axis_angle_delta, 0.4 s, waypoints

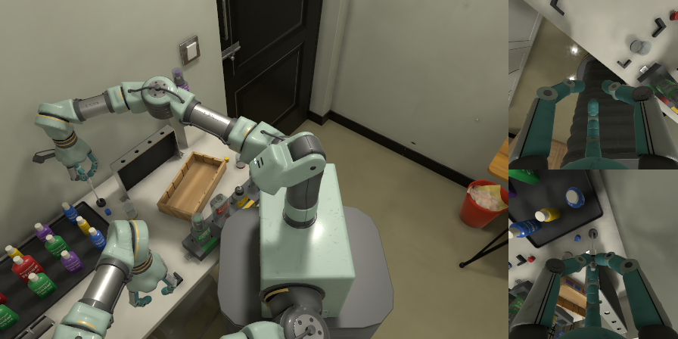R 645 -321 1068, 3 -2 -100, -9 -100 2, 7, tips 0 -11 146, 10 5 146, -11 6 146. L 361 59 1089, 0 0 -100, 46 -89 0, 31, tips 0 23 146, 20 -12 146, -20 -12 146. Base. Camera 108 416 1958, 1 -64 -77, -100 0 -2

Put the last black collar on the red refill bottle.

right position: -2.3 1.7 5.0; gripper: 0.0; thumb: -0.2 1.2 -0.7; index: -1.4 -0.8 -0.9; middle: 1.6 -1.1 -1.1
left position: 0.0 0.0 0.0; gripper: 3.0; thumb: 0.0 -0.1 0.0; index: 0.0 0.0 0.0; middle: 0.1 0.0 0.0
base: 0.0 0.0 0.0
